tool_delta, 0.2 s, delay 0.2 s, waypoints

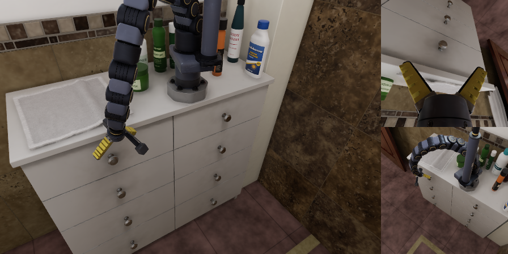R -212 518 545, -24 92 29, -65 7 -76, 88. Camera 705, 2 63 78, 100 -3 0

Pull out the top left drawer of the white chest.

R504503585507491529499
